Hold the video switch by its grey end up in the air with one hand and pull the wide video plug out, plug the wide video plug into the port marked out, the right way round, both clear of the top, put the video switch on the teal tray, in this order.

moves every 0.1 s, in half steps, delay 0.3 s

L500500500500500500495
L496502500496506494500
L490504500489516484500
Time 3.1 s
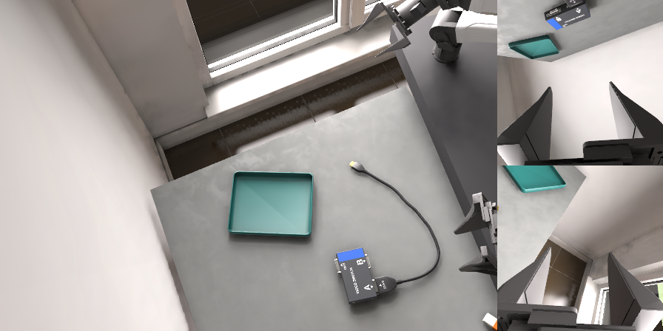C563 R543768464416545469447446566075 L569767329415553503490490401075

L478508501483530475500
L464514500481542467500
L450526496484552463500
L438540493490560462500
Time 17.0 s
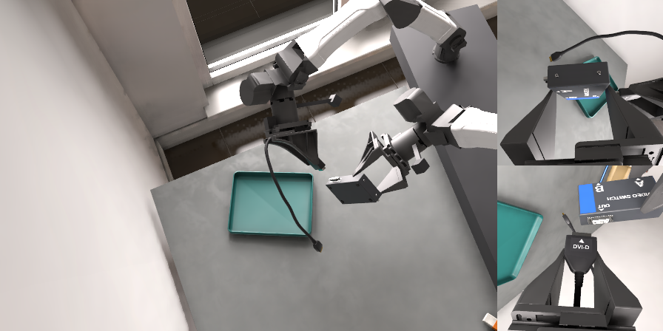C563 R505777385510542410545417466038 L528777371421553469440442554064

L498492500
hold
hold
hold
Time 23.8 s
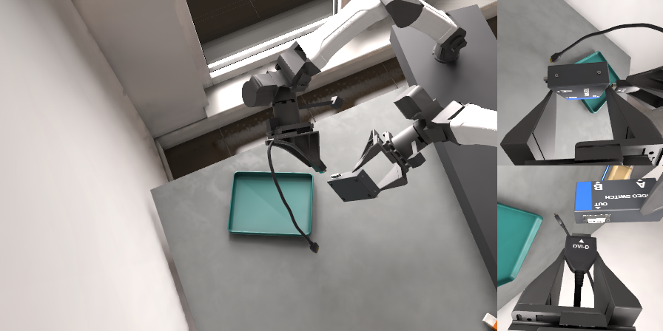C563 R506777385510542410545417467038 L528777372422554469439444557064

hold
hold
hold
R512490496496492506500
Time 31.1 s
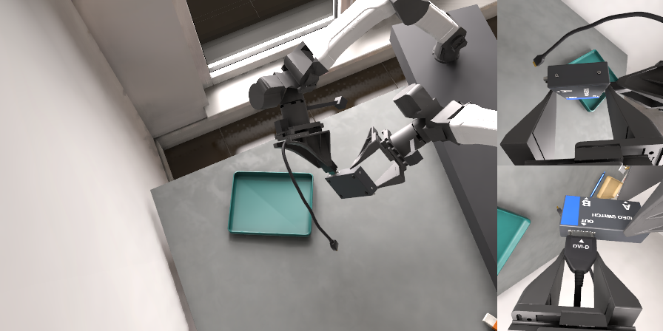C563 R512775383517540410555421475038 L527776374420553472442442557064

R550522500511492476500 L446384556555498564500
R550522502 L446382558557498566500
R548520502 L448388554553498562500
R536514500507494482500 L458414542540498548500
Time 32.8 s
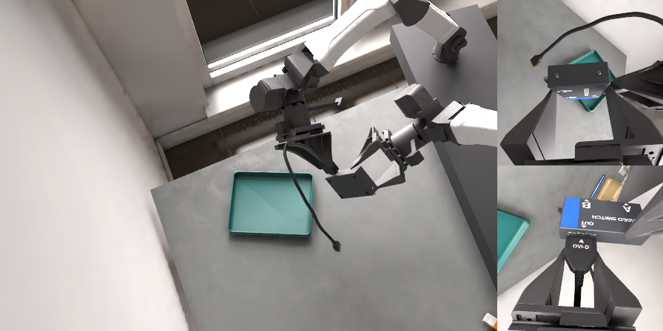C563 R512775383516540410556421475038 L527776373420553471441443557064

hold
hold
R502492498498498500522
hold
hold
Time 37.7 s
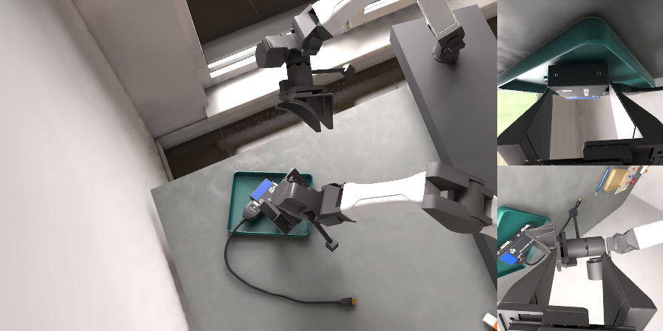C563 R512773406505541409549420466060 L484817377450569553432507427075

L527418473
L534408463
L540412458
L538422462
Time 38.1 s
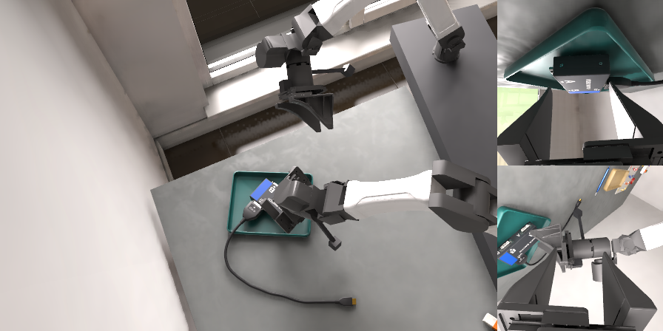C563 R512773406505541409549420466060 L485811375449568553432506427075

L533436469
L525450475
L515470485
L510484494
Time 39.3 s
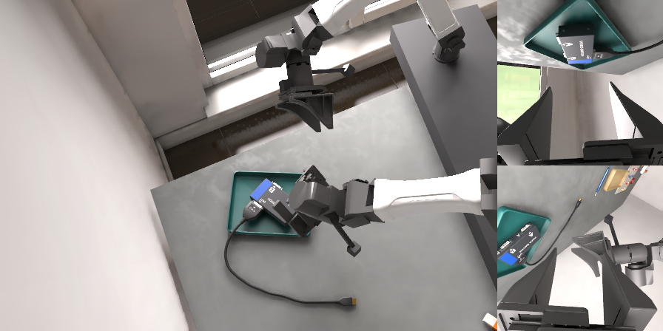C563 R512773406505541409549420466060 L494790365449568553432506427075

hold
hold
hold
hold
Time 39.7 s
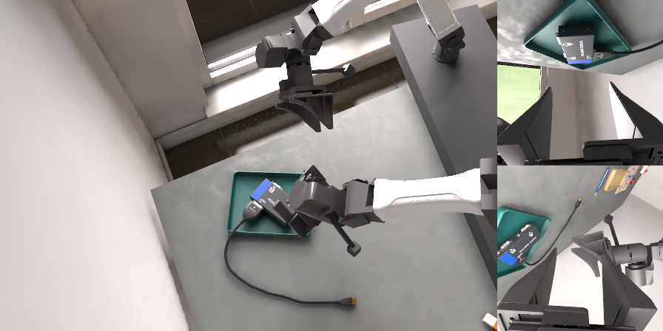C563 R512773406505541409549420466060 L494790365449568553432506427075

done
